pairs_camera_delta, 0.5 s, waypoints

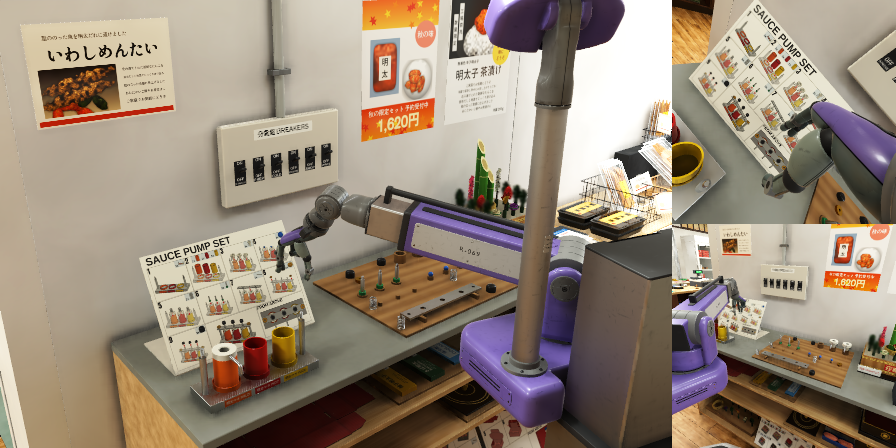R -108 119 1678, 0 94 35, -81 -21 54, 69, tips 15 5 122, 24 90 123, 6 90 123, -8 31 78, -18 32 70. Base. Camera 925, 0 -93 -36

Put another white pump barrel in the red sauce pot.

position x=+117 y=-58 z=+161 rotation rx=+0.3 ry=+14.8 rz=+5.0 grip=-1 thumb thumb_x=+0 thumb_y=+0 thumb_z=+0 index index_x=+0 index_y=+0 index_z=+0 middle middle_x=+0 middle_y=-1 middle_z=+0 ring ring_x=+0 ring_y=+0 ring_z=-1 little little_x=+0 little_y=+1 little_z=+0 | base forward=+0 left=+0 turn_left=+0.0
